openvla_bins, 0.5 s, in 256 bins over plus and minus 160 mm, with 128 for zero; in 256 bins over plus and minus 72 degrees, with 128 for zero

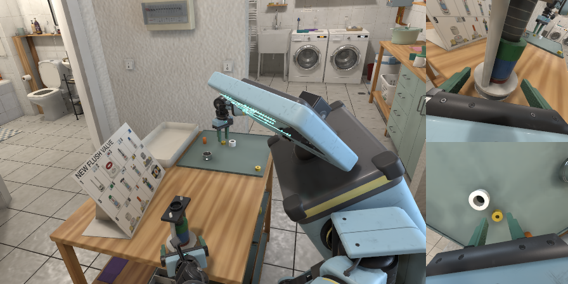R 56 -20 1553, 4 88 46, -77 33 -55, 41. L -98 329 905, -21 -13 97, 97 -17 19, 110. Base. Camera 1553, -6 -88 -47

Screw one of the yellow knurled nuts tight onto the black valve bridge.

129 139 134 128 128 128 95 123 123 145 128 127 128 255 128 128 128
